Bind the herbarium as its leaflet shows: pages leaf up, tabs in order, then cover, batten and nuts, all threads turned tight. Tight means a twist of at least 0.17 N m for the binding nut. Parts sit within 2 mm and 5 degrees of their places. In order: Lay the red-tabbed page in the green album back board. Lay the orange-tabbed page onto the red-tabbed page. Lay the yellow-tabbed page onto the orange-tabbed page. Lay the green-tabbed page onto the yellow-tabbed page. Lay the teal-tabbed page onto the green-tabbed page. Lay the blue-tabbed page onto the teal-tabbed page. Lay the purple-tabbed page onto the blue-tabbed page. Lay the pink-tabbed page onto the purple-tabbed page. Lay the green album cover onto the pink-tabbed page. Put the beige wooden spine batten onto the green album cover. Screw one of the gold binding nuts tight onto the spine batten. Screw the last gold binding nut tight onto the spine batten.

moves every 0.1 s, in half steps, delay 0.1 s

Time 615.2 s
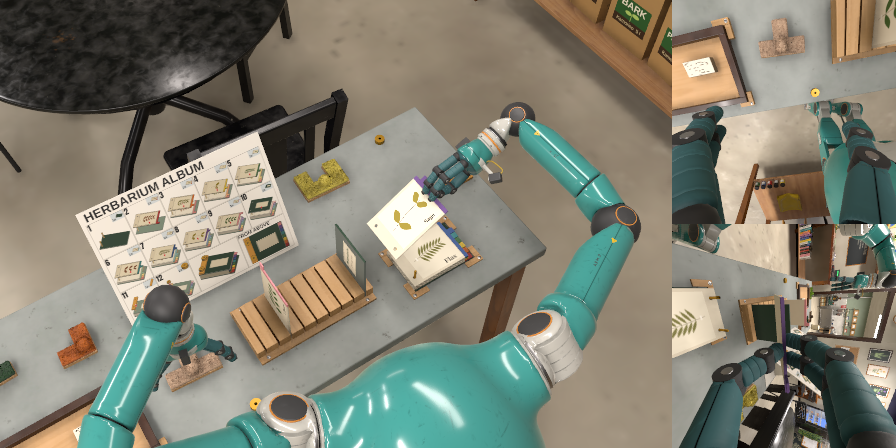C557 R538854496422539451467408480000t500493645i512507646m488507646e623841462 L419847396500600500595500532126t500575645i512426647m488426647e401795323

R553594512484500522500
R547590509484500522500
R533586507489500519500
R519572505492500513500t500519490i500484492
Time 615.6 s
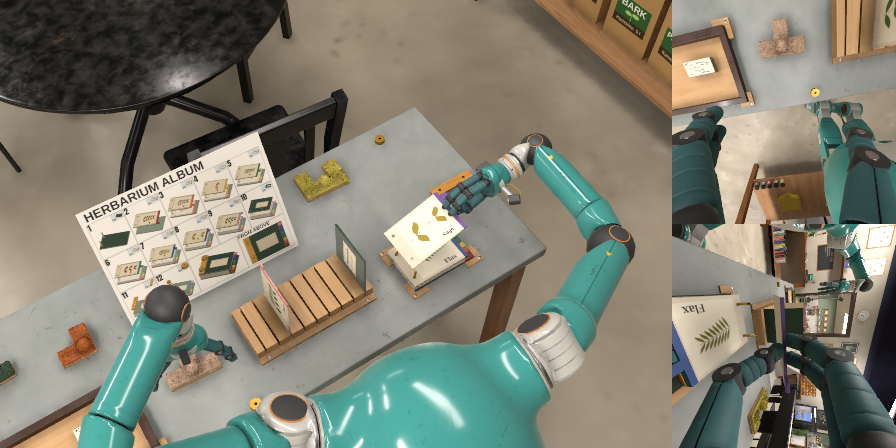C557 R550874498417518448484402491000t500493645i512507646m488507646e623855459 L419847396500600500595500532126t500575645i512426647m488426647e401795323

R508552501495500509500
R502530500497500506500
hold
hold
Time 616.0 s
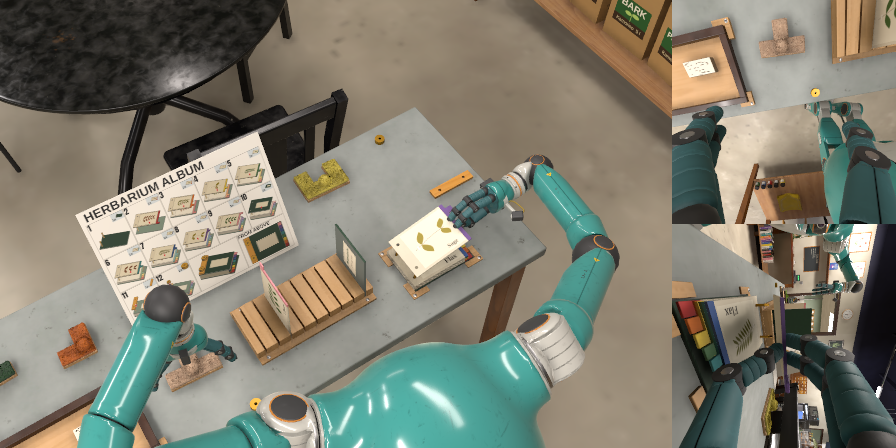C557 R553886499415509447492400495000t500493645i512507646m488507646e618863459 L419847396500600500595500532126t500575645i512426647m488426647e401795324

hold
hold
R498506500
R498512500502500500500
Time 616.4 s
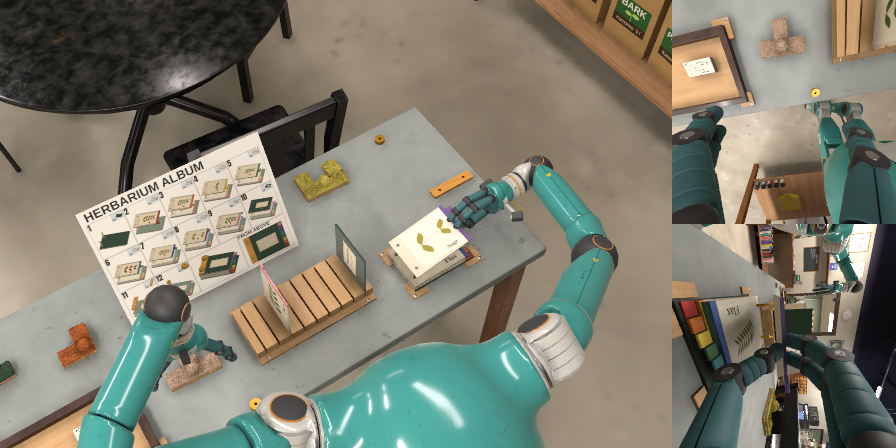C557 R553886499415509447492400495000t500493645i512507646m488507646e617863459 L419847396500600500595500532126t500575645i512426647m488426647e401795324

R498512498
R500510498
R500508500
R500510500
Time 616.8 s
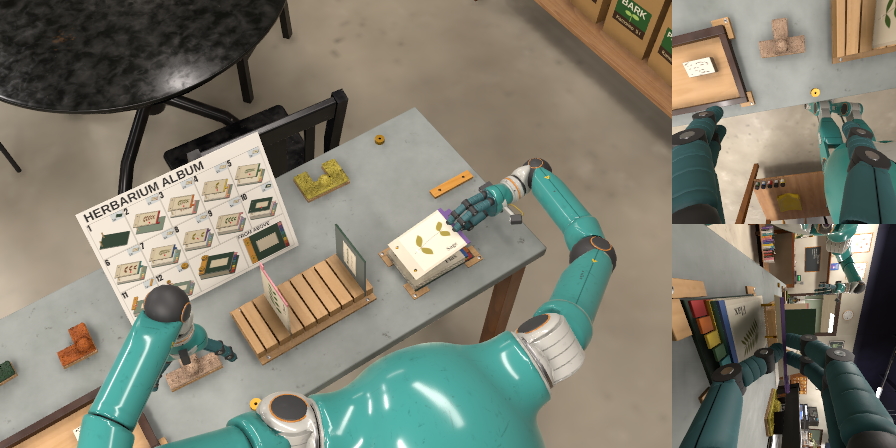C557 R553889499415510447492400494000t500493645i512507646m488507646e617864459 L419847396500600500595500532126t500575645i512426647m488426647e401795324

R500514500
R500518500
R500520500
R500520500
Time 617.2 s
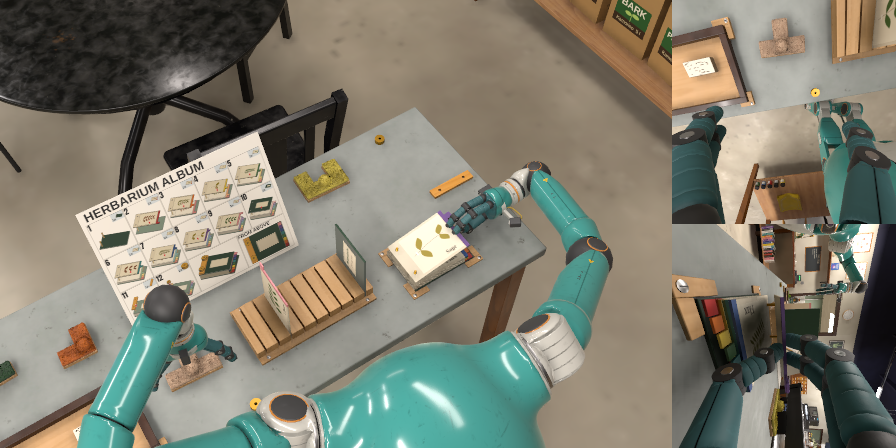C557 R553892499415509447493400494000t500493645i512507646m488507646e615865459 L419847396500600500595500532126t500575645i512426647m488426647e401795324

R500512500
R498504500
hold
R500500500
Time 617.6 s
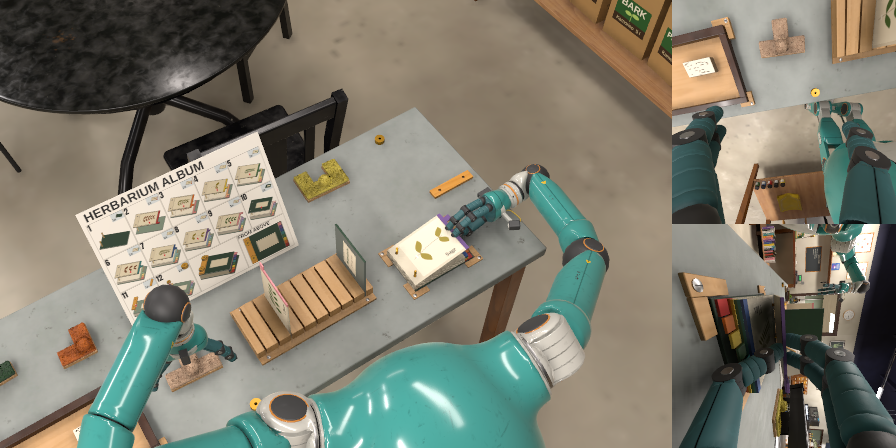C557 R553894499416509447492400494000t500493645i512507646m488507646e614866459 L419847396500600500595500532126t500575645i512426647m488426647e401795324

R500500500500500498500t500514493i500487494m500487494
R500500500503500494500t500505498i500496498m500496498
R500500500507500491500t500499500i500501500m500501500
R500500500508500487500t500498500i500502500m500502500
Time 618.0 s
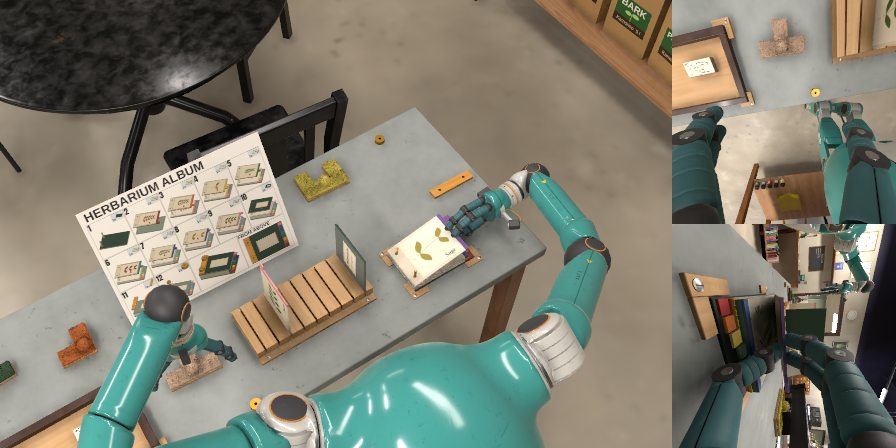C557 R553894499416513448489401493000t500492645i512508646m488508647e615865459 L419847396500600500595500532126t500575645i512426647m488426647e401795324

R500500500508500485500t500497500i500503500m500503500
R498500500508500485500t500496500i500504500m500504500
R498500498508500485500
R498500498508500485500
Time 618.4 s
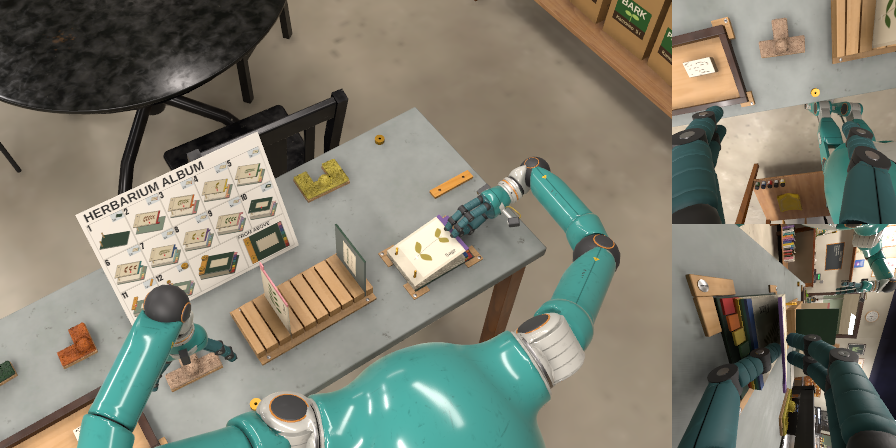C557 R552895499418525449479403486006t500488645i512511647m488511647e618862459 L419847396500600500595500532126t500575645i512426647m488426647e401795324

R500500500510500485500
R498500500510500487500
R498500500508500485500
R498500500508500485500
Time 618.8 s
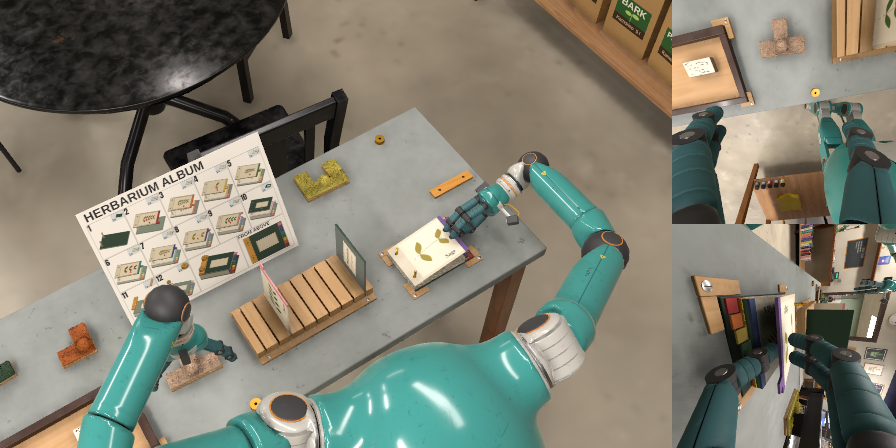C557 R552895498421538451468407479009t500487645i512513647m488513647e622858458 L419847396500600500595500532126t500575645i512426647m488426647e401795324

R500500500508500485500
R500502498508500485500
R500502500508500485500
R508502503508500487500
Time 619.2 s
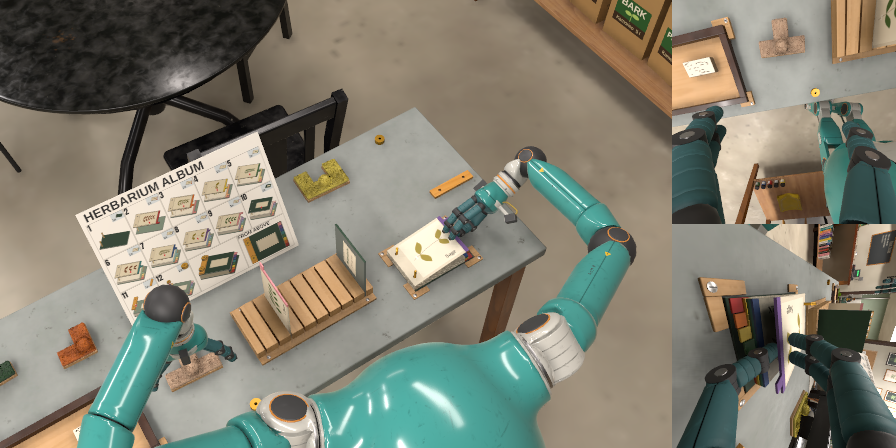C557 R552896498427550454458413473009t500486645i512513647m488513647e624854458 L419847396500600500595500532126t500575645i512426647m488426647e401795324

R517500511508500487500
R527490518508500487500
R531476519510500485500
R515450508513500480500m500501500
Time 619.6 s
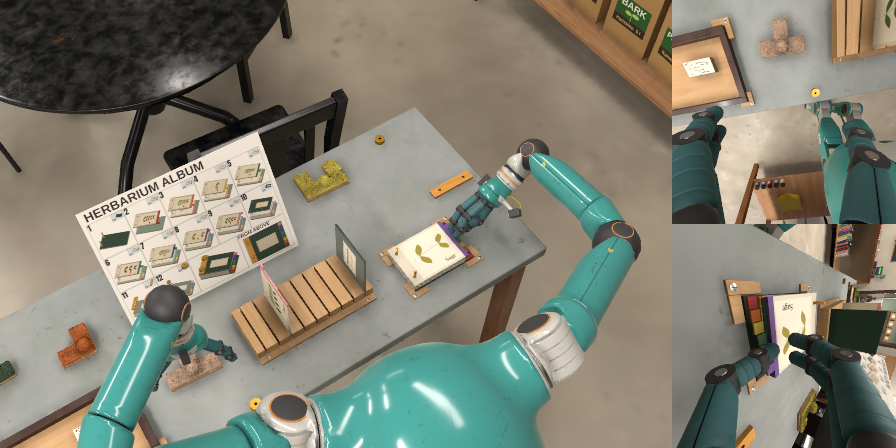C557 R557894501432560457449420468009t500487645i512513647m488513647e625850458 L419847396500600500595500532126t500575645i512426647m488426647e401795324

R491426495516500474500
R470416485517500470500t500499500
R454418481519500471500
R437428476519500471500
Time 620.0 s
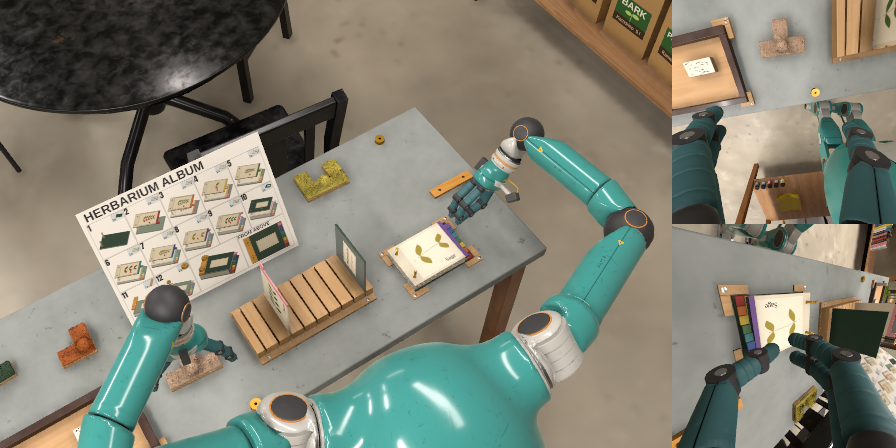C557 R554879500446577466435436459010t500486645i512513647m488513647e628838459 L419847396500600500595500532126t500575645i512426647m488426647e401795324

R422440470516500472500
R410450466516500474500
R406456465516500474500
R407458463516500474500
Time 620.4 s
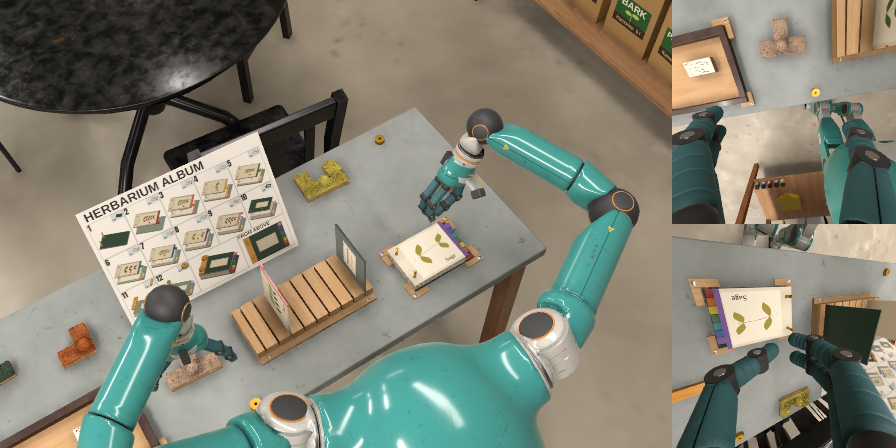C557 R536866493463590477424457452010t500486645i512513647m488514647e620829465 L419847396500600500595500532126t500575645i512426647m488426647e401795324

R407458463516500476500
R407460463516500476500
R407462463514500476500
R407466461513500480500
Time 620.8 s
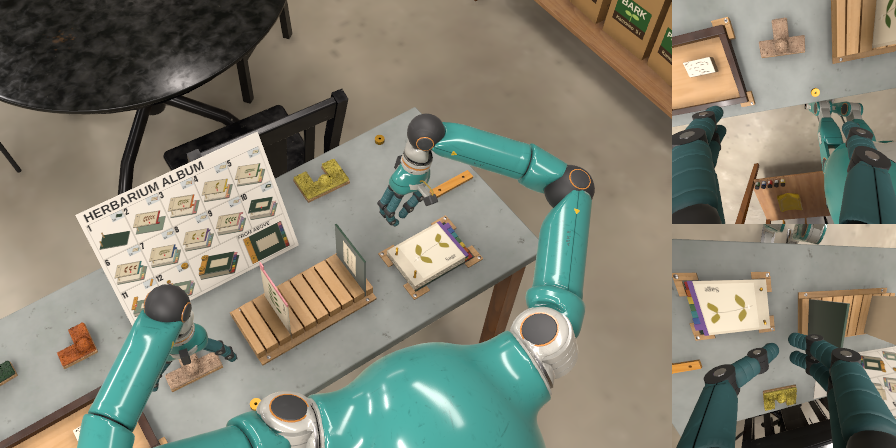C557 R516857485481597488417478448010t500486645i512513647m488514647e599823474 L419847396500600500595500532126t500575645i512426647m488426647e401795324

R405472459513500482500e386446505
R406484453508500485500e391450495
R407492449505500491500e396470490
R409500447505500495500
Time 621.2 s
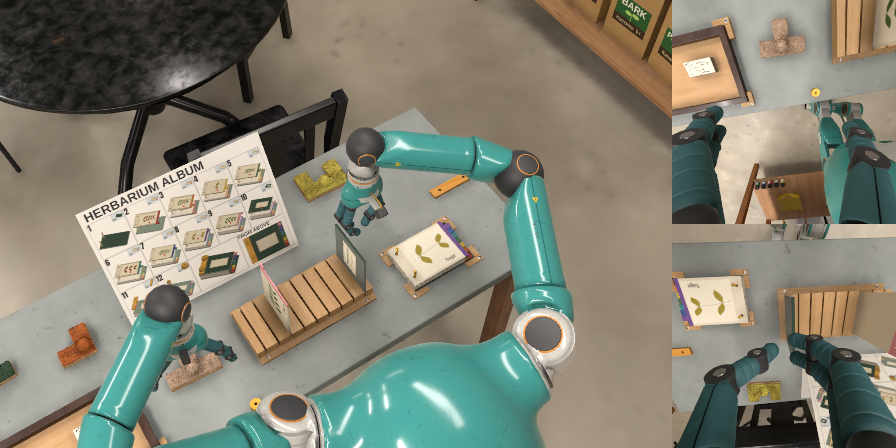C557 R495852476494600495415493447010t500486645i512513647m488514647e573812475 L419847396500600500595500532126t500575645i512426647m488426647e401795324

R411502448505500497500
R411504446502500498500
R409506445502500498500
R409506445503500496500
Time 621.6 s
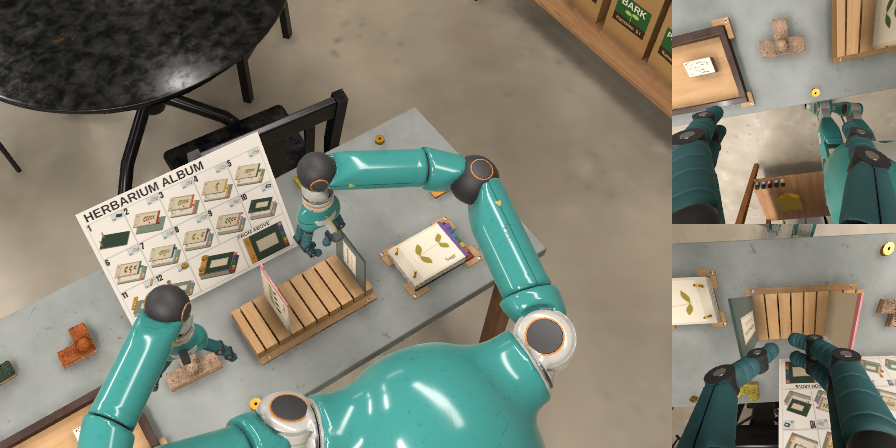C557 R475853464498600498415497447010t500486645i512513647m488514647e551810471 L419847396500600500595500532126t500575645i512426647m488426647e401795324

R411506446
R421508451502500498500
R435512460
R459518475502500500500
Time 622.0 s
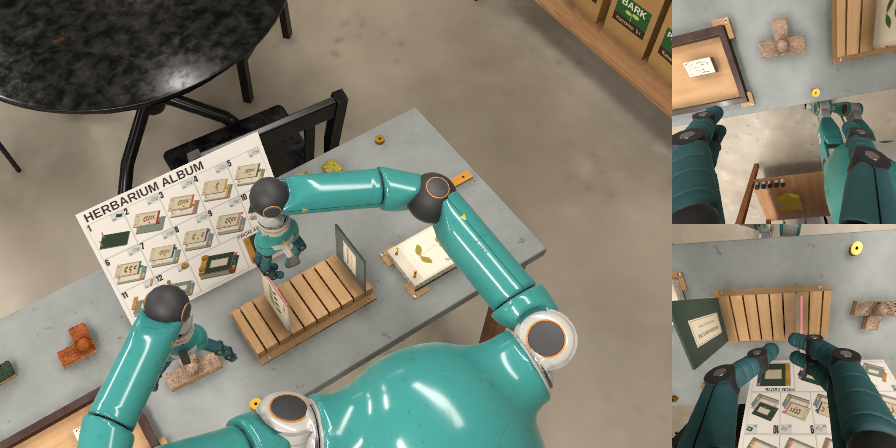C557 R456855453501600499415500447010t500486645i512513647m488514647e531808460 L419847396500600500595500532126t500575645i512426647m488426647e401795324

R483522491
R496516499
hold
hold
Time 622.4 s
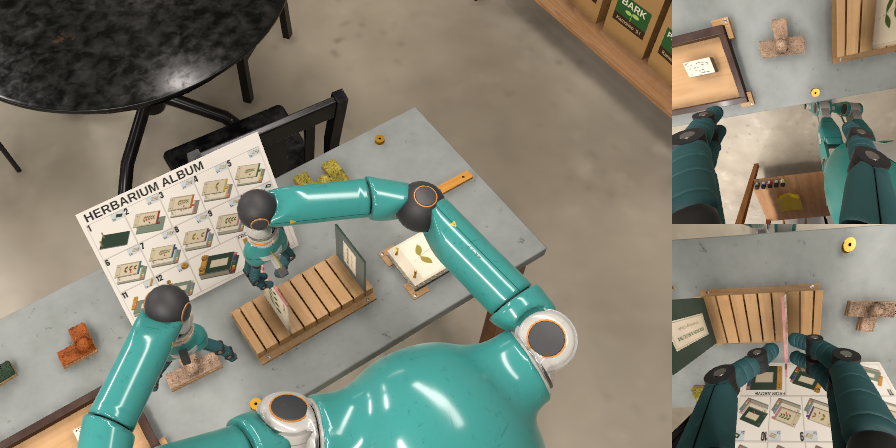C557 R452858451500600500415500447010t500486645i512513647m488514647e525810457 L419847396500600500595500532126t500575645i512426647m488426647e401795324

hold
hold
R500514500
R500528500
R500534500
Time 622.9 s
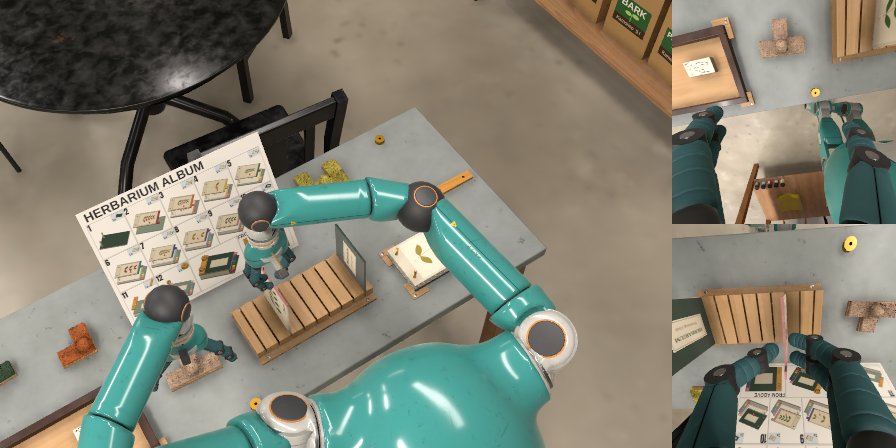C557 R452860451500600500415500447010t500486645i512513647m488514647e526811457 L419847396500600500595500532126t500575645i512426647m488426647e401795324

R500534500
R500530500
R500522500
R500510500
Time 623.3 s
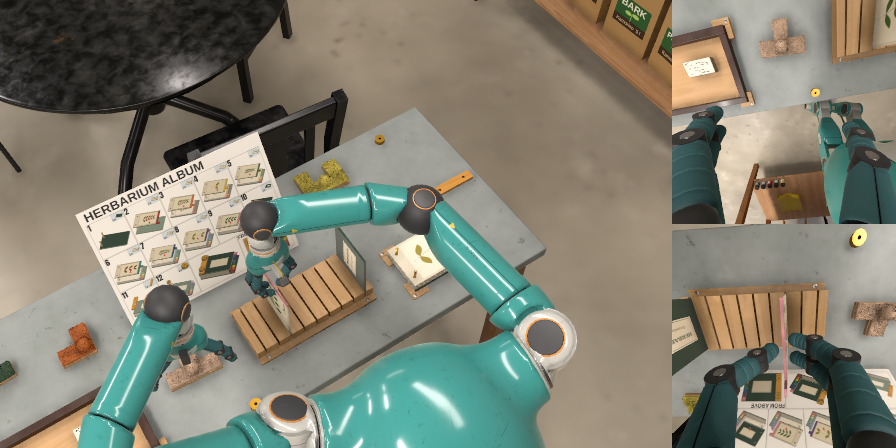C557 R452867451500600500415500447010t500486645i512513647m488514647e526815458 L419847396500600500595500532126t500575645i512426647m488426647e401795324

hold
hold
R500500500t500505500i500495500m500494500
hold
Rt500505500i500495500m500494500
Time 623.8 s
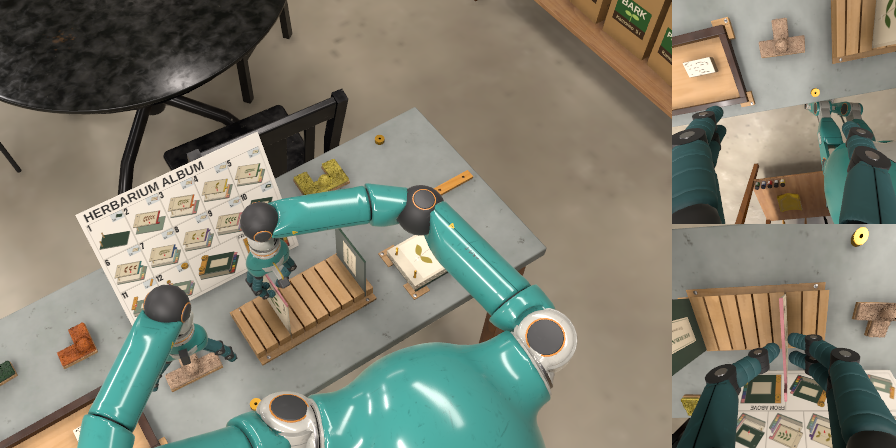C557 R452868451500600500415500447006t500488645i512511647m488511647e526815458 L419847396500600500595500532126t500575645i512426647m488426647e401795324

Rt500505500i500495500m500494500
Rt500501499i500499499m500498499
Rt500508496i500494497m500493496
Rt500516491i500488494m500488493
Rt500520489i500485493m500484492
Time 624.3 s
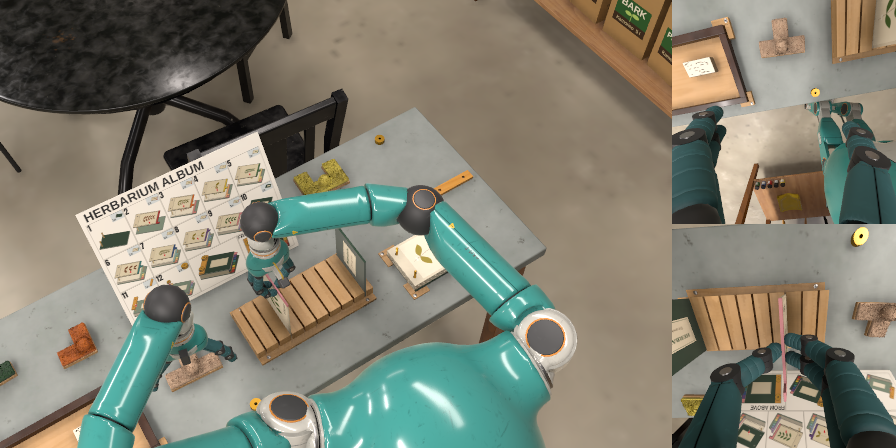C557 R452868451500600500415500447000t500491645i512508646m488507647e526815458 L419847396500600500595500532126t500575645i512426647m488426647e401795324

hold
R500492500
R500476500
R500454500
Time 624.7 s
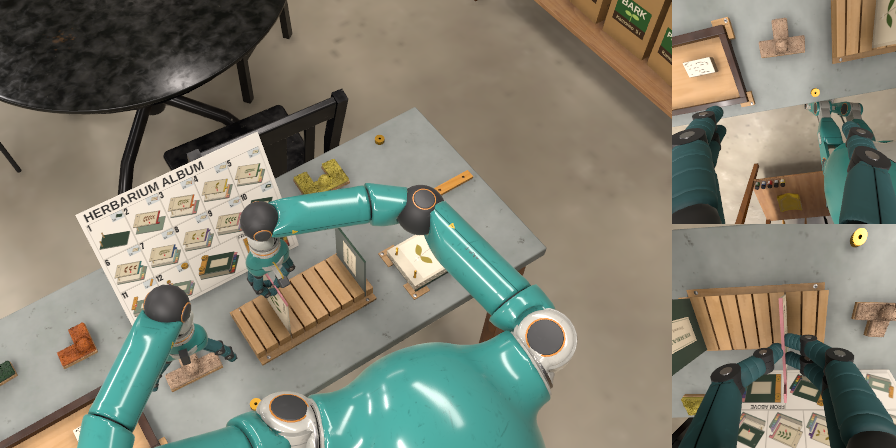C557 R452867451500600500415500447000t500492645i512507646m488507646e526815458 L419847396500600500595500532126t500575645i512426647m488426647e401795324

R502438500500500502500
R504422503497500504500
R508408503497500506500
R515406508492498513500
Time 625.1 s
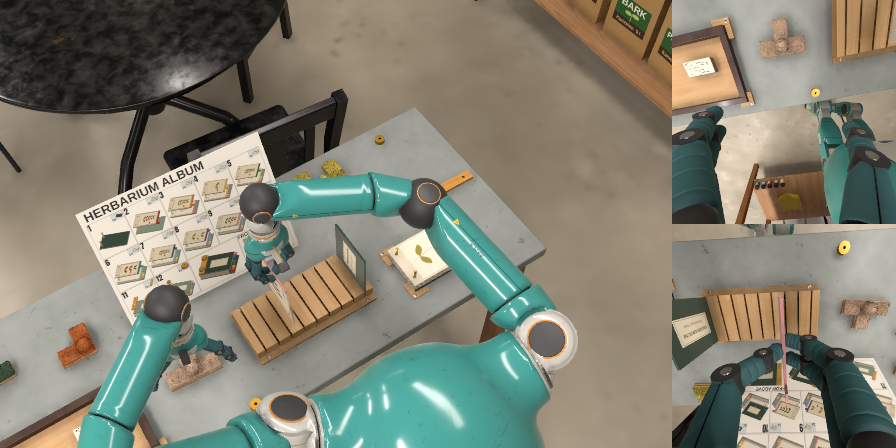C557 R453852451498600499415498447000t500492644i512507646m488507646e527808457 L419847396500600500595500532126t500575645i512426647m488426647e401795324

R528416516486498522500
R539430524482500527500
R542442527479500531500
R552456532479500531500
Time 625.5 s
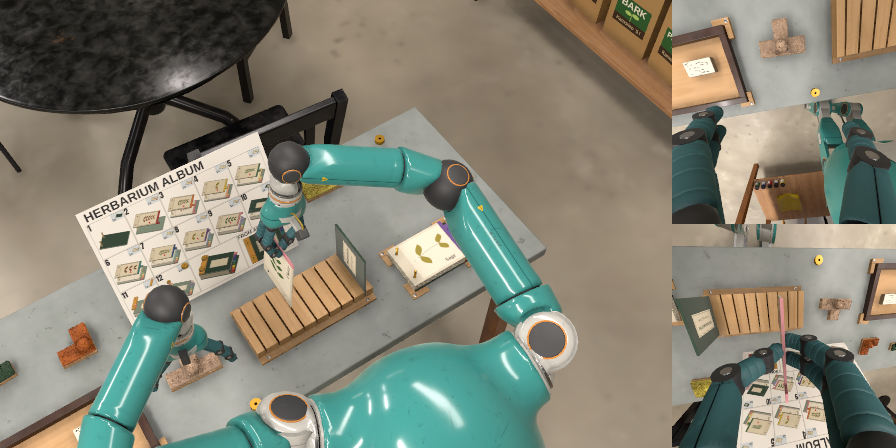C557 R459834455480597488418477448000t500492644i512507646m488507646e538802463 L419847396500600500595500532126t500575645i512426647m488426647e401795324

R569472541481500529500
R584490547482500526500
R590506548484500524500
R591514551484500522500
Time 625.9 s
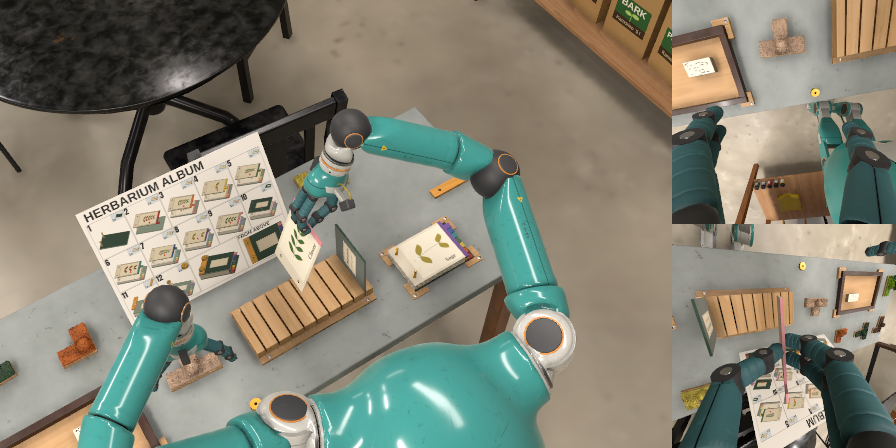C557 R475829464460588476425453453000t500492644i512507646m488507646e561809473 L419847396500600500595500532126t500575645i512426647m488426647e401795323

R591516551485500520500e610562511
R591518551487500520500
R589520550487498520500
R590522548484498522500
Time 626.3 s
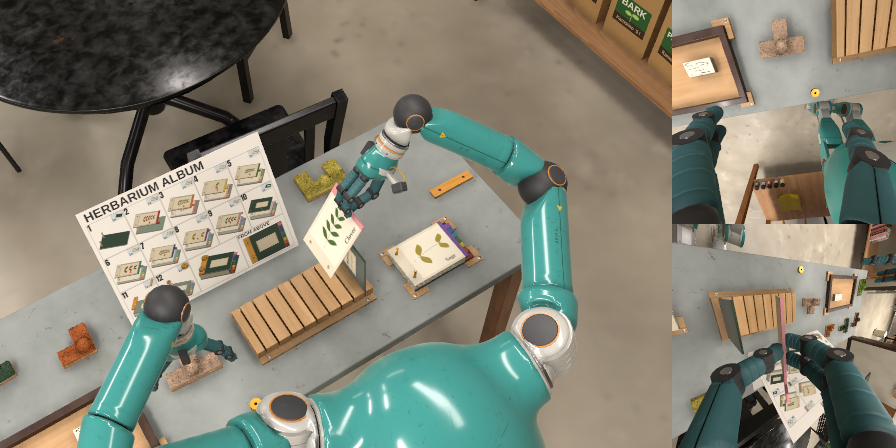C557 R495832475446577467435437459000t500492644i512507646m488507646e586822476 L419847396500600500595500532126t500575645i512426647m488426647e401795323

R590522548484500522500
R590524548484500522500
R590528548484500522500
R588536546484500522500i500485493
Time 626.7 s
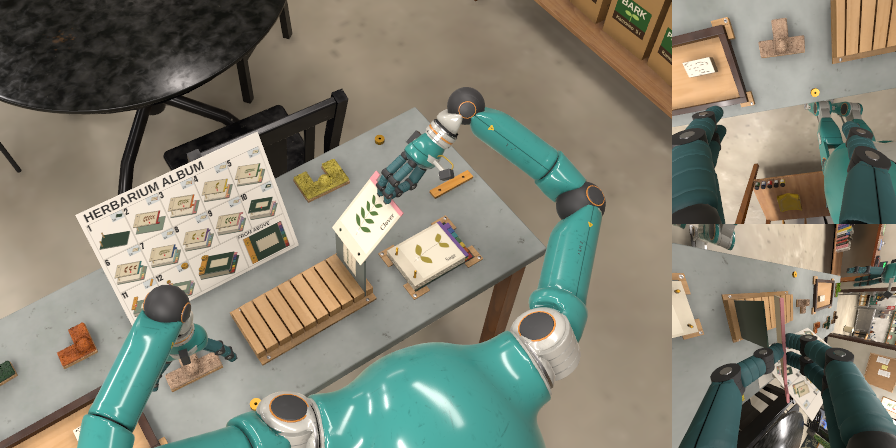C557 R515837485434563459447422467000t500492644i512507646m488507646e606833472 L419847396500600500595500532126t500575645i512426647m488426647e401795323

R585546542484500522500
R578558534486498524500
R573570527486498524500
R568580521484500524500
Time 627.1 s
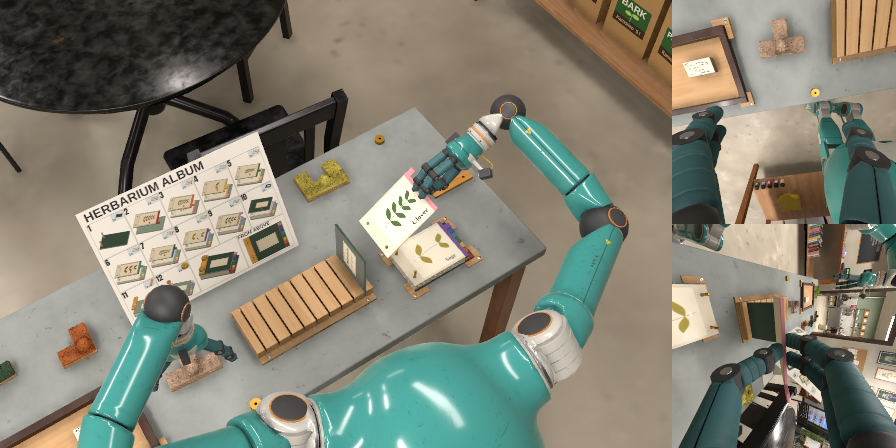C557 R533848494424545453462411476000t500492644i512507646m488507646e618842465 L419847396500600500595500532126t500575645i512426647m488426647e401795323

R560584517484500524500e514566474
R555590513484500524500
R551592510484500524500
R543588509487500520500
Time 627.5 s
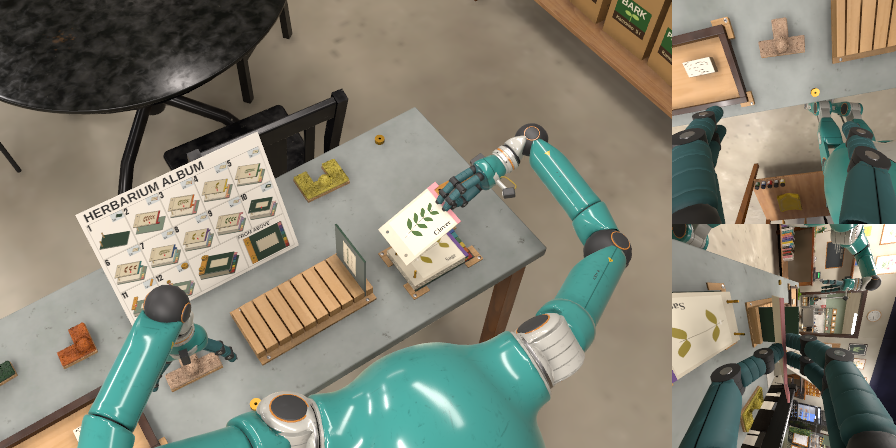C557 R546867497417525449479403487000t500493644i512507646m488507646e623856458 L419847396500600500595500532126t500575645i512426647m488426647e401795324

R531584507489498517500
R518568503492498513500
R506548501495500509500
R502530500
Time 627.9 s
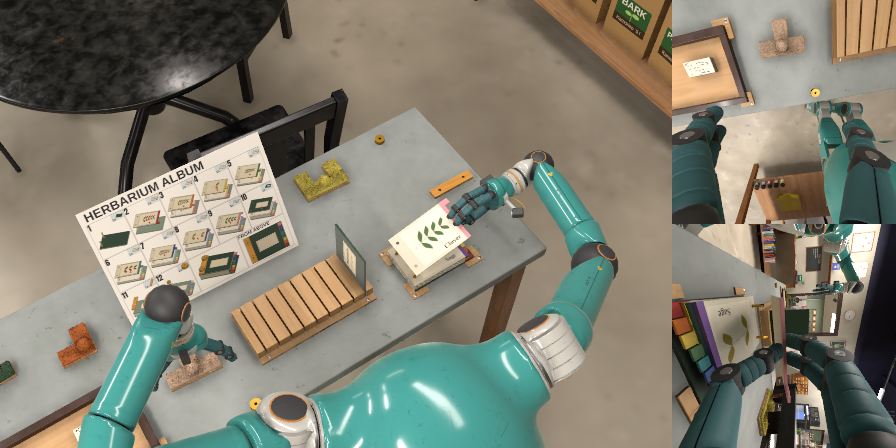C557 R553883498415510448492401494000t500493644i512507646m488507646e618867457 L419847396500600500595500532126t500575645i512426647m488426647e401795324

hold
R500502500500500500500
hold
hold
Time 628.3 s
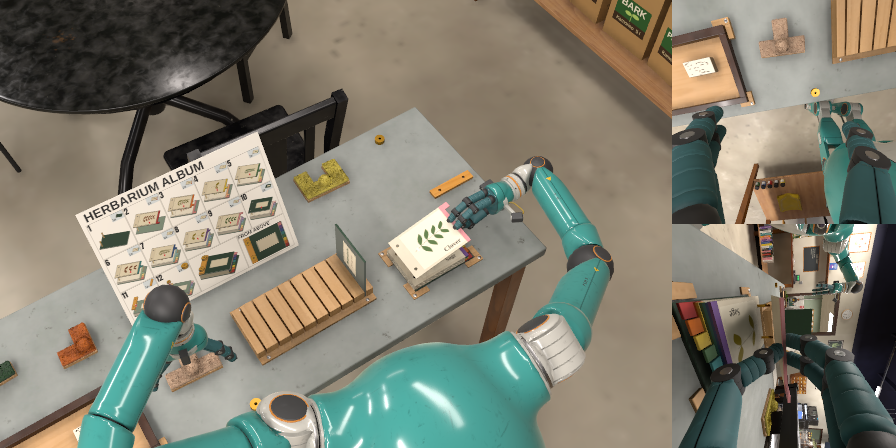C557 R553886498415509448493400495000t500493644i512507646m488507646e616868457 L419847396500600500595500532126t500575645i512426647m488426647e401795324

R498504500
R498508500500498502500
R498510500
R500510500t500517491i500484492
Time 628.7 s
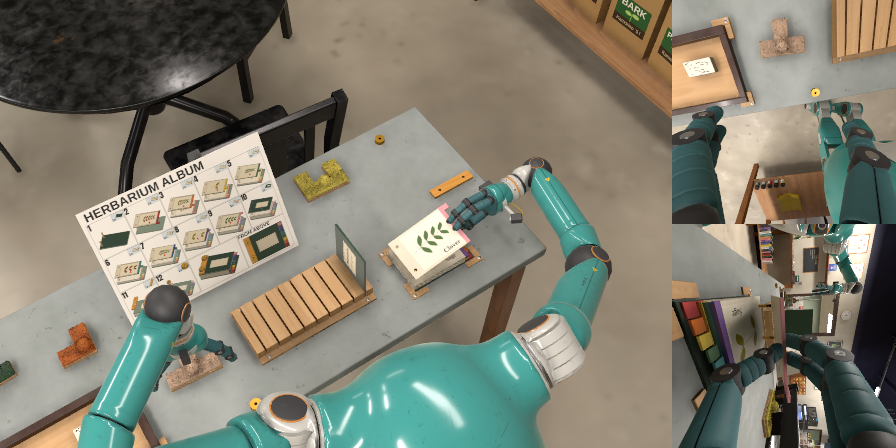C557 R552887498416508447494400495000t500493644i512507646m488507646e615869457 L419847396500600500595500532126t500575645i512426647m488426647e401795324

R500512500
R500514500
R500520500
R500522500
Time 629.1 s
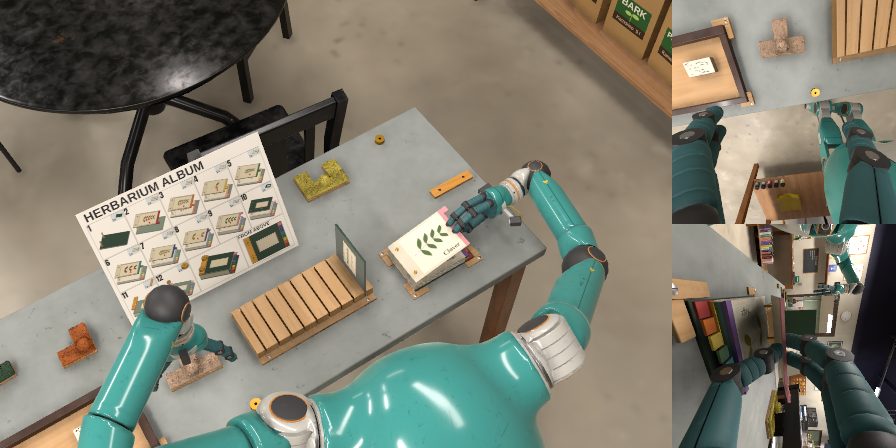C557 R553890498416508447494400495000t500493644i512507646m488507646e614870457 L419847396500600500595500532126t500575645i512426647m488426647e401795324

R498514500
hold
R500500500
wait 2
R500500500503500494500t500513494i500488494m500488495
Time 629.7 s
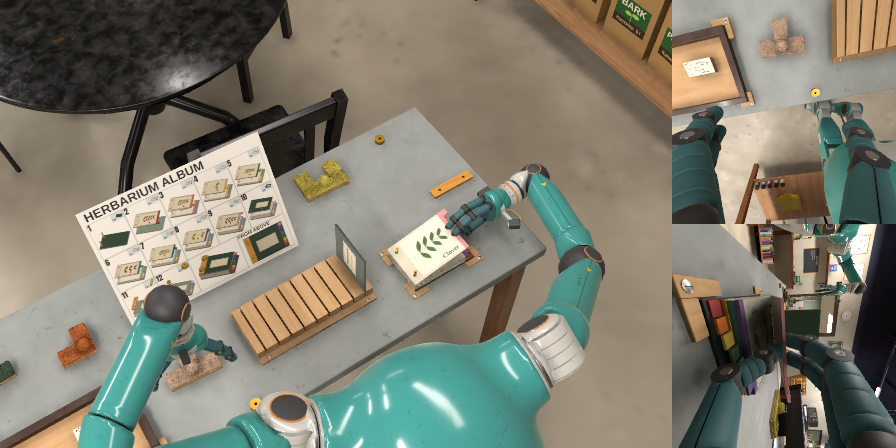C557 R552893498416508447494400495000t500493644i512507646m488507646e612871458 L419847396500600500595500532126t500575645i512426647m488426647e401795324

R500500500505500491500t500505498i500496498m500496498
R500500500506500489500t500499500i500501500m500501500
R500502500508500487500t500498500i500502500m500502500
R498502500508500487500t500497500i500503500m500503500
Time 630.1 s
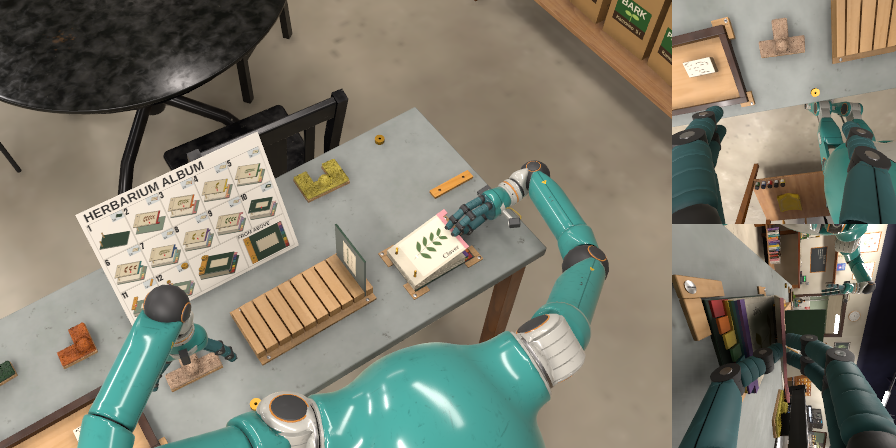C557 R552893498416515447488401492000t500491645i512508646m488508647e615869457 L419847396500600500595500532126t500575645i512426647m488426647e401795324

R498500500508502487500t500497500i500503500m500503500
R498500500508502485500
R500500498508500487500
R500502498508500487500
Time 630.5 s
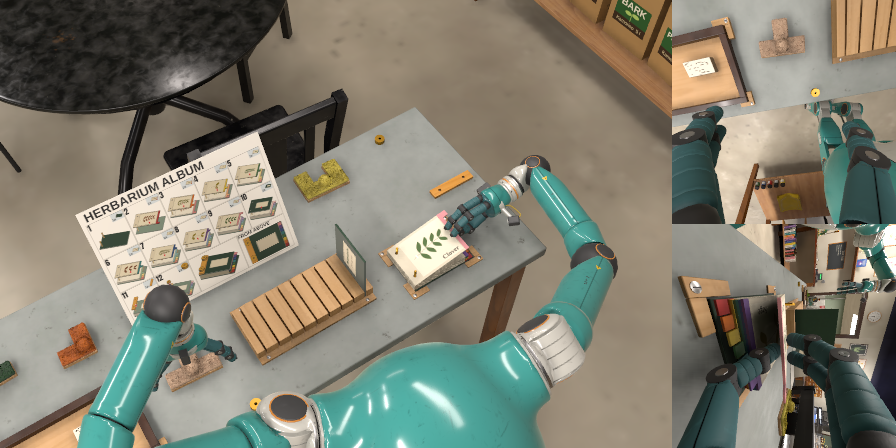C557 R552893498418527449477404486006t500488645i512511646m488511647e618866457 L419847396500600500595500532126t500575645i512426647m488426647e401795324

R498502500508500487500
R498502500508500487500
R498500500508500487500
R500500500508500485500
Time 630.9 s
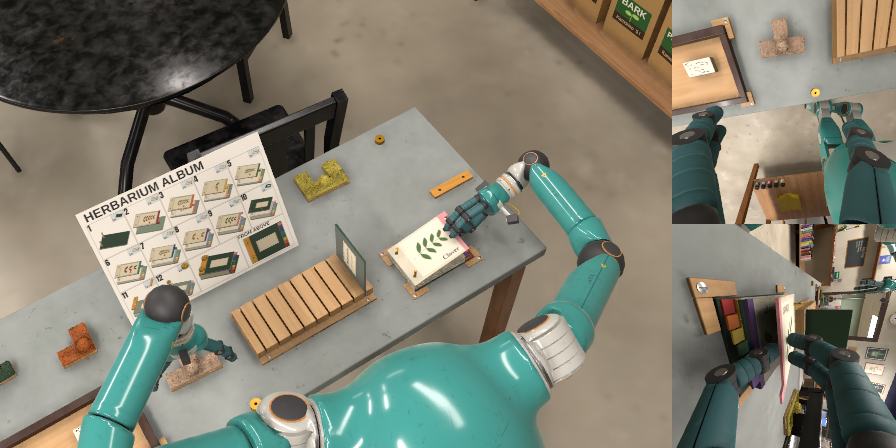C557 R552894498421538451468407480007t500487645i512512647m488511647e621863456 L419847396500600500595500532126t500575645i512426647m488426647e401795324

R500500500508500485500
R498502498508500487500
R500502500508500487500
R509502505508500487500
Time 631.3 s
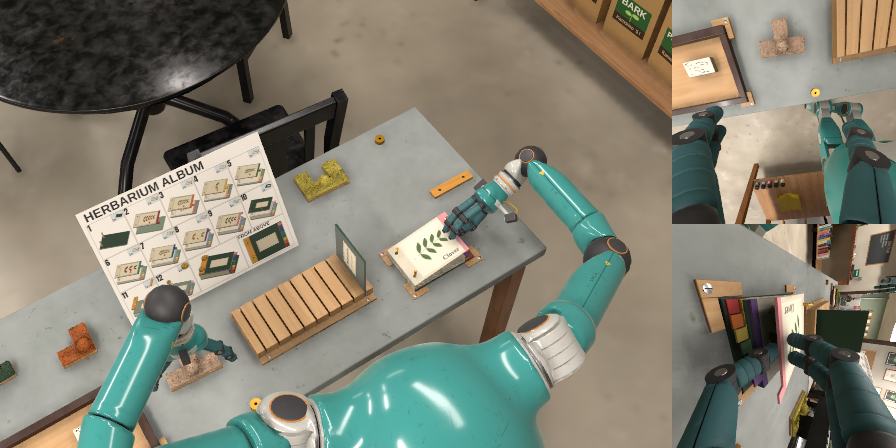C557 R552894498426549454458413474007t500487645i512512647m488511647e623860456 L419847396500600500595500532126t500575645i512426647m488426647e401795324

R520500513508500489500
R529492519508502489500
R529476519508500487500
R513450508511500479500i500501500m500502500
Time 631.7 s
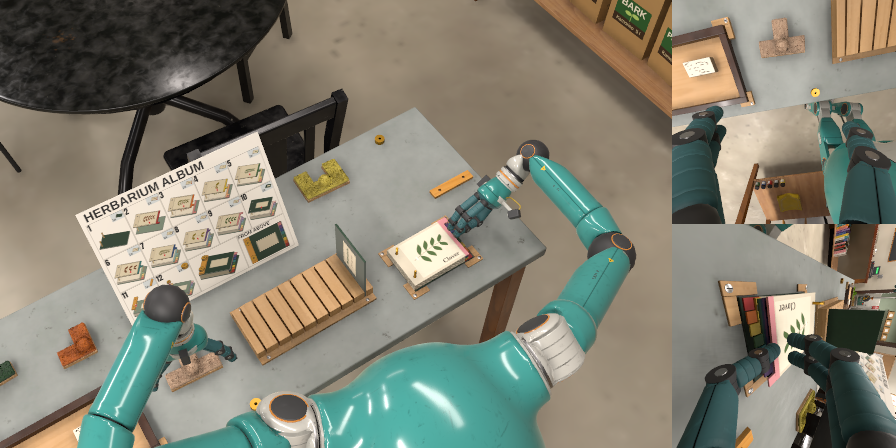C557 R556894501431558457451419469007t500487645i512512647m488511647e625856457 L419847396500600500595500532126t500575645i512426647m488426647e401795324

R491430495516500474500t500499500i500502500
R470420485519500471500
R452420480519500469500t500498501
R435430476519500471500
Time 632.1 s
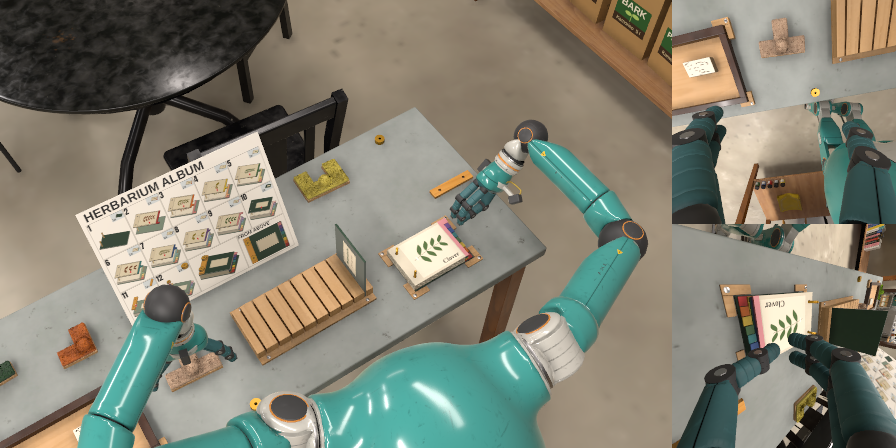C557 R555881500443574465437433461009t500487645i512513647m488513647e627845458 L419847396500600500595500532126t500575645i512426647m488426647e401795324

R420442469516500472500
R410450466516500474500
R406456465516500474500e424480545
R407458463516500474500e408478546
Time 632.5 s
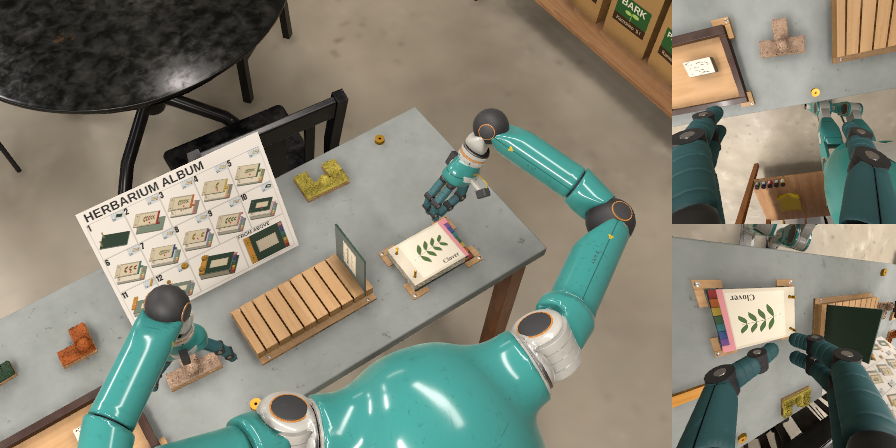C557 R538867494461589476424454453011t500485646i512513647m488513647e618836466 L419847396500600500595500532126t500575645i512426647m488426647e401795324

R407458463516500476500
R404458465516500476500e395450534
R405460463516500476500e389424525
R405466461514500476500e391408511
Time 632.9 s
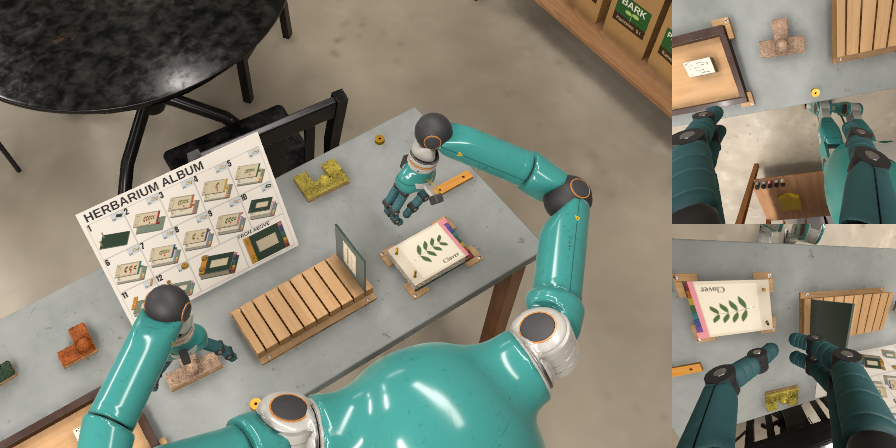C557 R518858486479597487418475449011t500485646i512514647m488513647e596829475 L419847396500600500595500532126t500575645i512426647m488426647e401795324

R405476461514500478500e391406497
R416494465513500482500e398432490
R432512469510500485500e417468489
R460526482505500493500e448500496
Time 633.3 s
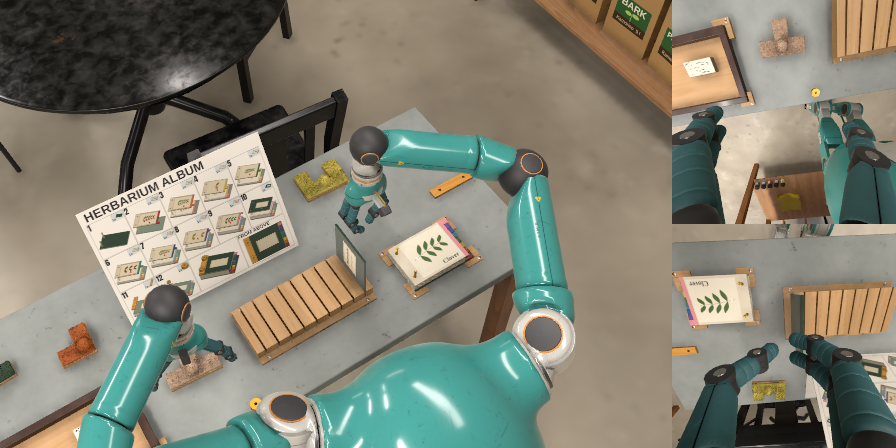C557 R498853478496600497415495447011t500485646i512514647m488513647e572810475 L419847396500600500595500532126t500575645i512426647m488426647e401795324

R485526494502500498500
R498516498
hold
R500500500
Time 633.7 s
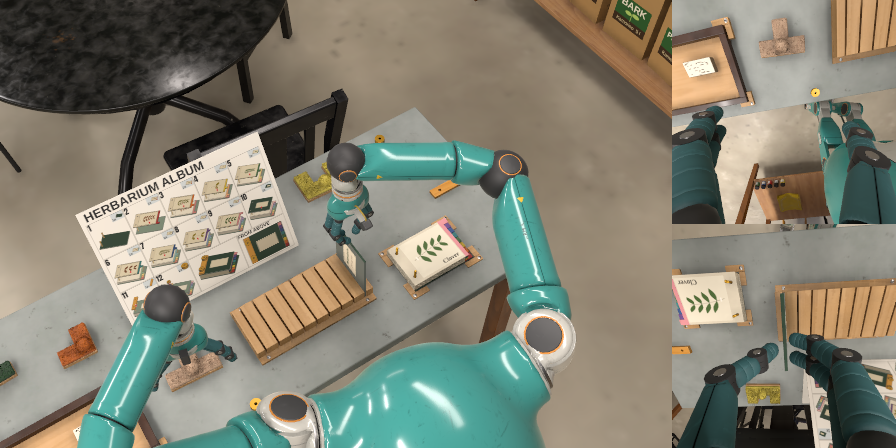C557 R492858476500600500415500448011t500485646i512514647m488513647e566811475 L419847396500600500595500532126t500575645i512426647m488426647e401795324

hold
hold
R500514500500498500500t500499500i500501500m500502500
R498528500
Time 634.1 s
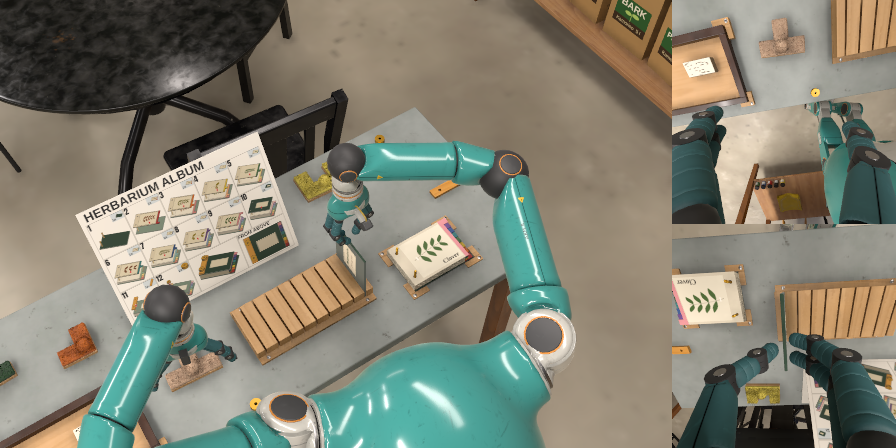C557 R492858476500600500415500447011t500485646i512514647m488513647e566811475 L419847396500600500595500532126t500575645i512426647m488426647e401795324

R498536500
R500536498t500499500i500501500
R500530498
R500522500
